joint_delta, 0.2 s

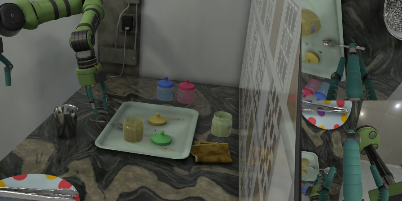R joints 103 4 -79 73 -81 105 -108, 475 40 242, 0 0 -100, 0 -100 0, 102. L joints 27 102 -41 134 75 -71 25, 335 410 65, 16 15 -98, -27 -94 -19, 38. Torso joints 723. Camera 1416 -116 594, -76 52 -38, 55 84 5

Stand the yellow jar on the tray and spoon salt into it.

R500499500498500500499500 L481486475498458522518500
